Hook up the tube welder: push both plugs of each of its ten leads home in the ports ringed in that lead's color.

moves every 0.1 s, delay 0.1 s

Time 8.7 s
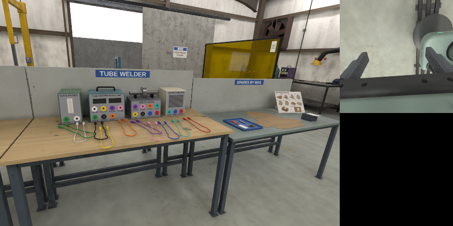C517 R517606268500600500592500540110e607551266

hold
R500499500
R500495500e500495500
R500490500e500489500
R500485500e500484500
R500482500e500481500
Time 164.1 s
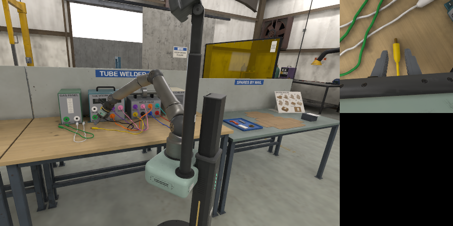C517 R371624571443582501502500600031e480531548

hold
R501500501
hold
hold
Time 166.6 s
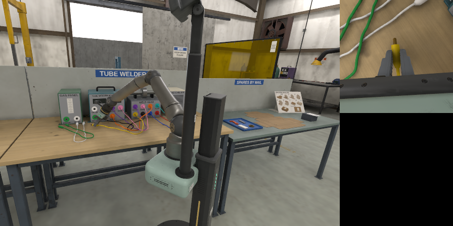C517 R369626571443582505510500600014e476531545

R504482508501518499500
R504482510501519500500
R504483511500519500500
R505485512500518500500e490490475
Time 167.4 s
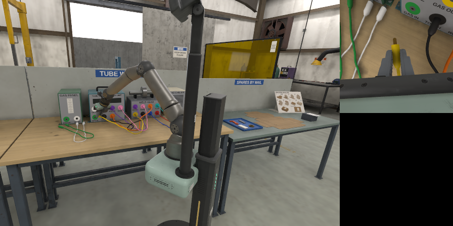C517 R373611581454582534561501579014e467518521

R506491517501518499500
R506492517500518500500
R506494519500519500500
R505496520500518500500
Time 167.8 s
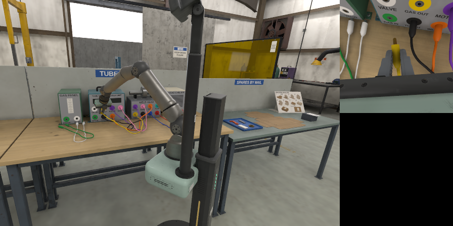C517 R375607588466582546581500559014e461519513

R502498524500514500500
R500499529500509500500
R497500527
R494500521500501500500
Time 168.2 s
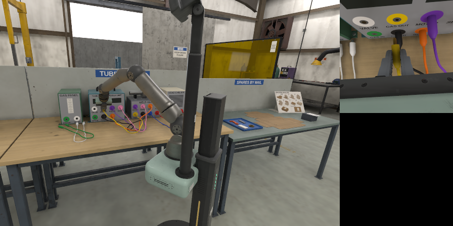C517 R376605601477582552592500540014e455527517

R495500513
R497501506
R499499502
hold
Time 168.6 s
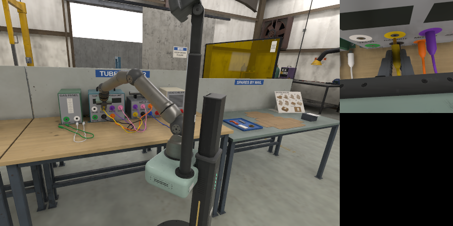C517 R374606605477582552592500540014e453530519

hold
R500501501501502500500
R499502503501503500500
R498503504500502500500
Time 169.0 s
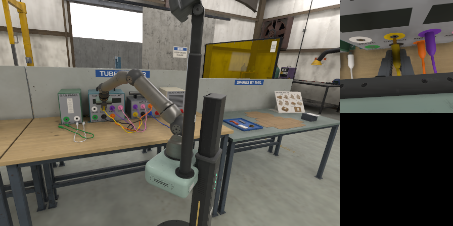C517 R374606606478582553593500538014e453530519

R499502507500501500500
R498500509
R498500510501501500500
R498500508
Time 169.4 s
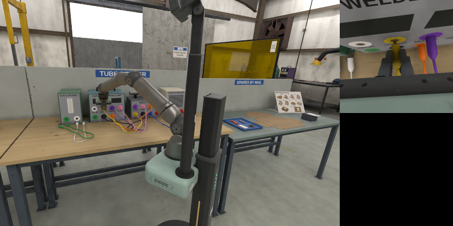C517 R373606608479582553593500537014e452533520

R499500505501500501500
hold
hold
R499500507
R498500510502500500500
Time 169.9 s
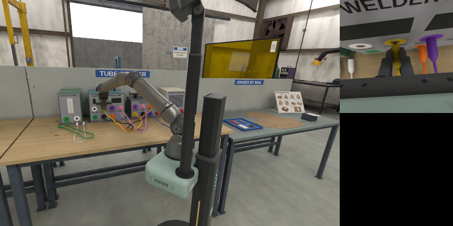C517 R373606608479582553593500537014e452533521

R498500512
R497500513
R497500514
R498500513503500502500
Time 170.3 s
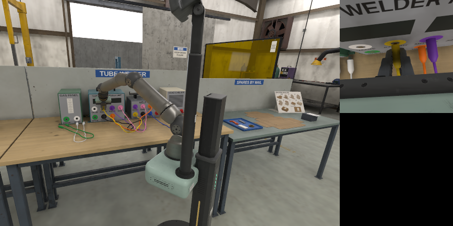C517 R373606609480582553593499537014e451535522

hold
hold
R499500512
R498500513503502501500
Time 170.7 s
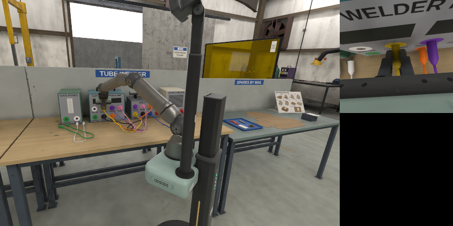C517 R372606610479582553593500537014e451535522

hold
hold
R499500507502500501500
R500500501501500500515
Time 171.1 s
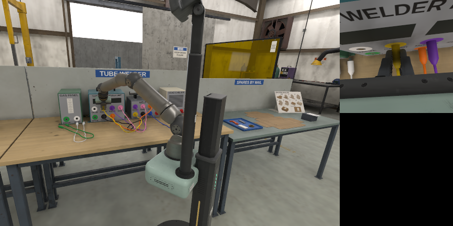C517 R372606610479582553593500537014e451535523

R500500500500500500500
hold
hold
R500499499
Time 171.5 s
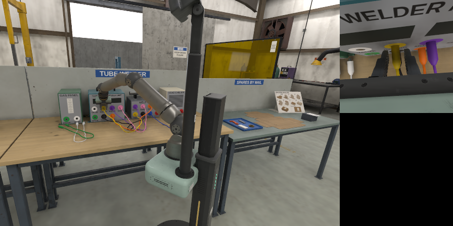C517 R372606610479582553593500537029e451535523

R501495496
R503490492
R504483483500499500500
R505479473500497500495
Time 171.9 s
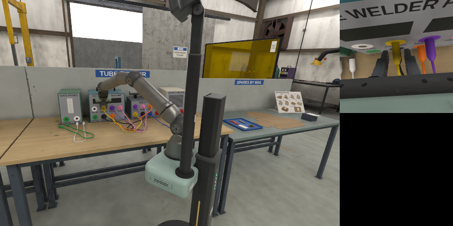C517 R373603607479582553593500537029e452532521

R504479461500491500500
R502483453500485500500
R499490449500483500500
R498498447500483500500
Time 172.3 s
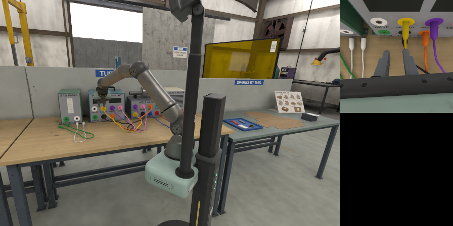C517 R375595589470582549586500552024e460519511

R497505446500483500500
R496511447500483500500
R495519451499483499500
R495526454499482500500
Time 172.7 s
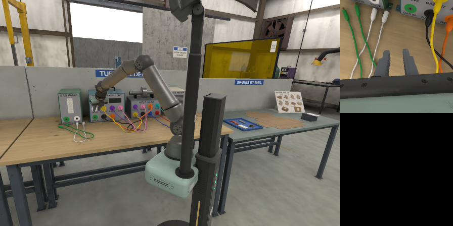C517 R373598566458582540569500572024e468510503

R496533460500482500500
R496538466500484500500
R496540477499487500500
R497536487499491500500
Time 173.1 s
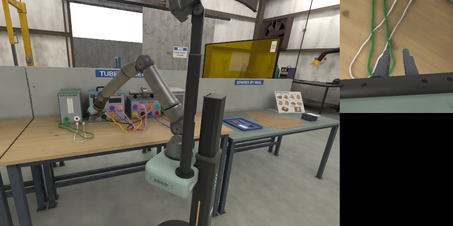C517 R372613549450582528549500587024e468510504

R498526495
R499517498500499500500
R500508500
R500503501
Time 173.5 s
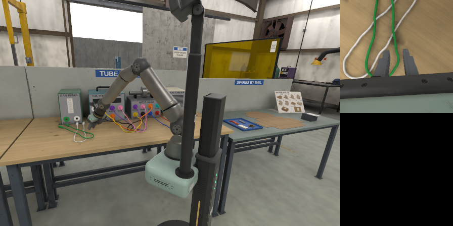C517 R371624547448582525543500590024e463514507

hold
R500500500
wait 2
R499503501
R497507502
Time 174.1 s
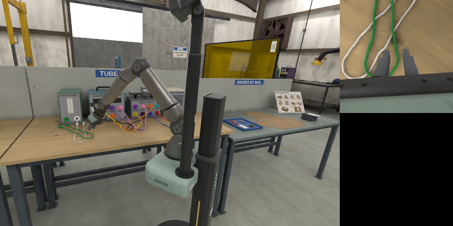C517 R371624547448582525544500590024e463515507

R495513503
R494516503
R495515502
R497512501
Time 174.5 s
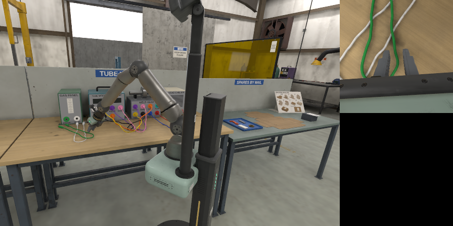C517 R369630548448582525544500590024e458519508

R499507500
R499503500
R500501500
hold
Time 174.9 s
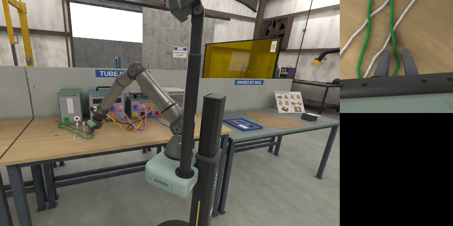C517 R368632548448582525544500590024e457520508

hold
R500500500500500500476
hold
hold
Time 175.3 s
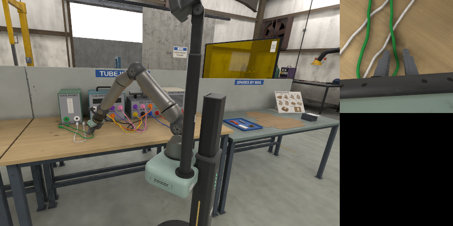C517 R368633548448582525544500590021e457520508

hold
hold
R504499498
R508498495
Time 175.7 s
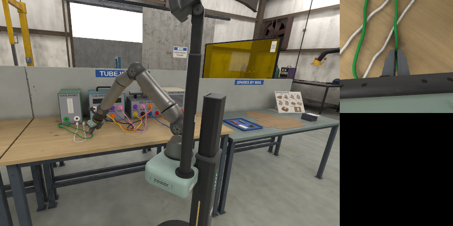C517 R368633548448582525544500590004e457520508

R515497491
R521499489
R523500488
R522501487
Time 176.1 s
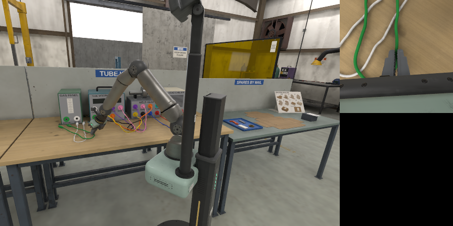C517 R375632545448582525544500590004e460517505

R517501490
R511501494500500500520
R505501498
hold
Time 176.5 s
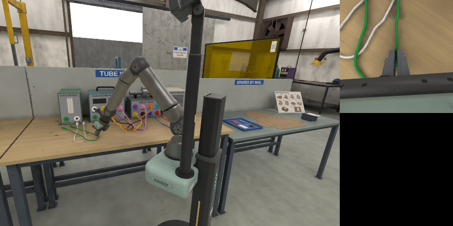C517 R382632541448582525544500590004e463513501

hold
R500499500500500500504
R498495501
R495491502
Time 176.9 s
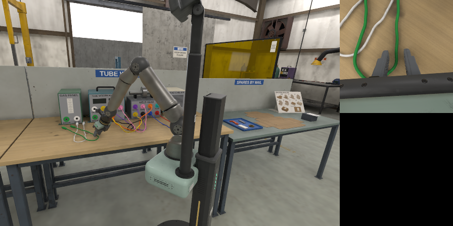C517 R382632541448582525544500590028e463513501

R487487507
R478486513500502500500
R468488519501503501500
R461490521501504502500
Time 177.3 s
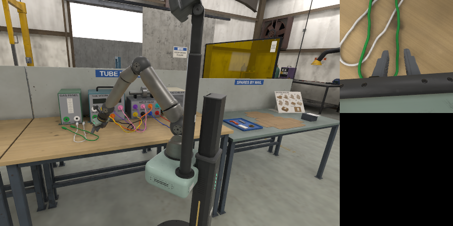C517 R375626545448582526545500589028e462515503

R458492524501505502500
R458494525501506502500
R457497524502505503500
R457498524502505503500e476530509
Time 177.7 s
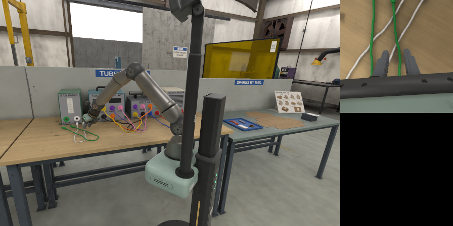C517 R356623555448580531552500585028e452525506

R457500524502505502500
R458501524502505502500
R463502520501504502500
R469502516
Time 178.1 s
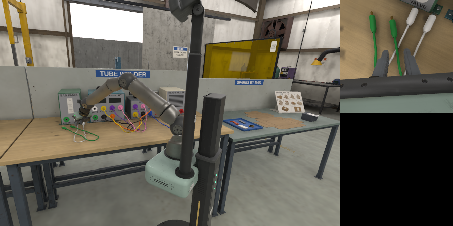C517 R340623564449578537558499582028e444537510

R478502512501501501500
R486502508
R493500504
hold
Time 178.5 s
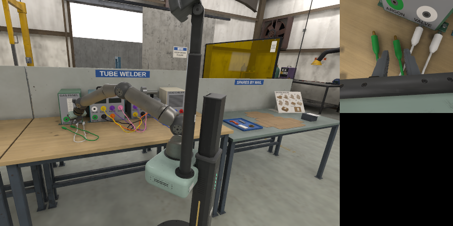C517 R329624570449577538560500580028e438549513

hold
hold
R498503501500498500500
R496507503500495500500
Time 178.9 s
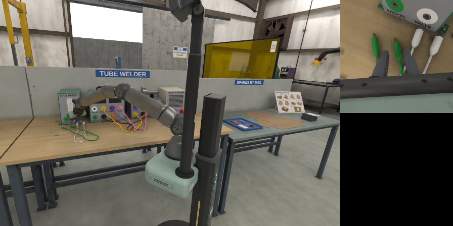C517 R329624570448577538559500581028e438550513

R493513505500493500500
R492516506500492500500
R493515505
R497512504500498501500
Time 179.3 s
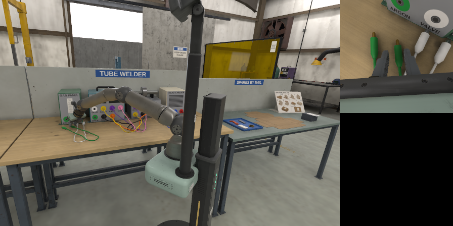C517 R326631573445577533551499586028e437558520

R499508501
R500504501
hold
hold
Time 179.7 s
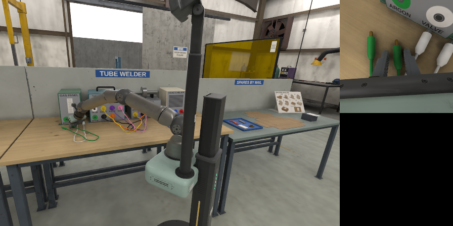C517 R325633573444576532550500587028e437559520

R500501500500500500472
hold
hold
hold
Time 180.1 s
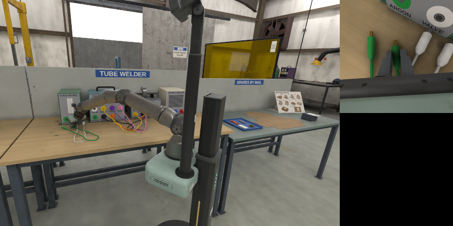C517 R325633573444576532550500587014e437559520

R500500500
R501495499
R504489499500501500500
R510482502500504500500
R516480505500508499500
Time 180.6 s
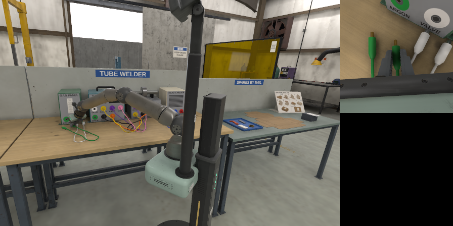C517 R327629573445576534552500585014e438554519

R522484508501512498500
R527489511502515498500
R530493514502517498500
R531495515502518498500
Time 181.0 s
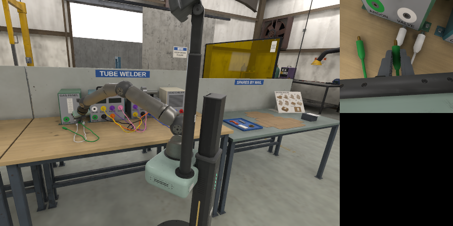C517 R337623577453577544567497574014e439547514

R531498516502518498500
R530499516502517498500
R529499517502517498500
R528500518502517498500
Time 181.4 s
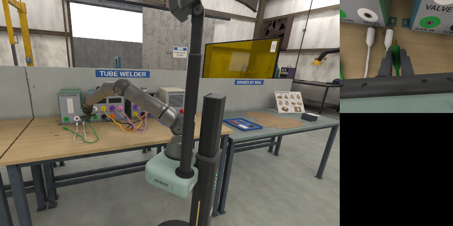C517 R350622584469576557584494554014e439543506

R525502522502512499500
R520502525501507499500
R509501524
R499501519500501500500
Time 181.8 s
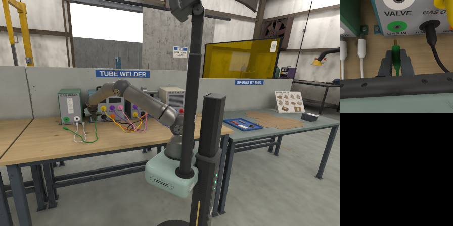C517 R360623594480575562591492540014e438544505

R496501512
R497500506
R498500502
hold
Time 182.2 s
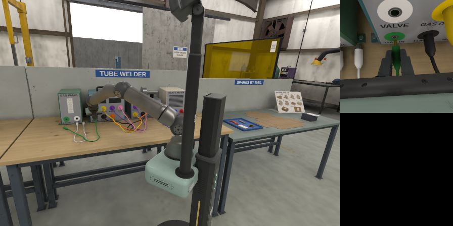C517 R359623599480575563591492539014e438548510

hold
hold
R500500501499501499500
R500500502498502499500
R498501505
